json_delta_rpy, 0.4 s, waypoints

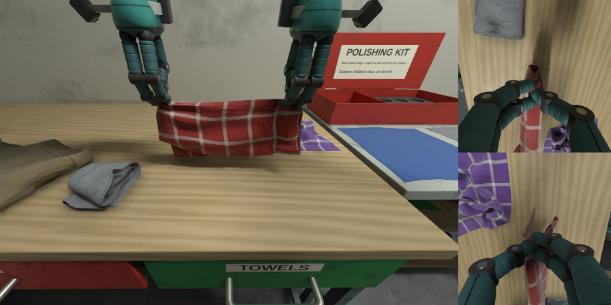R 496 -115 976, 7 1 -100, -100 0 -7, 0, tips 0 -9 144, 12 5 145, -12 3 146. L 499 123 981, 8 1 -100, 100 0 8, 0, tips 0 5 145, 12 -8 147, -12 -4 144. Base. Head 0 33. Camera 197 0 1054, 84 0 -54, 0 -100 0

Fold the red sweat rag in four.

{"right": {"position": {"x": 2.8, "y": -0.2, "z": 15.9}, "rotation": {"roll": -0.3, "pitch": -0.4, "yaw": 0.0}, "thumb": {"thumb_x": 0.0, "thumb_y": 18.0, "thumb_z": -9.3}, "index": {"index_x": 0.0, "index_y": -12.3, "index_z": -6.2}, "middle": {"middle_x": 0.0, "middle_y": -15.2, "middle_z": -8.1}}, "left": {"position": {"x": 2.6, "y": 0.0, "z": 16.0}, "rotation": {"roll": 0.0, "pitch": -0.5, "yaw": 0.0}, "thumb": {"thumb_x": 0.0, "thumb_y": -19.6, "thumb_z": -11.6}, "index": {"index_x": 0.0, "index_y": 17.9, "index_z": -8.6}, "middle": {"middle_x": 0.0, "middle_y": 7.8, "middle_z": -4.0}}, "base": {"forward": 0.2, "left": 0.0, "turn_left": 0.0}}
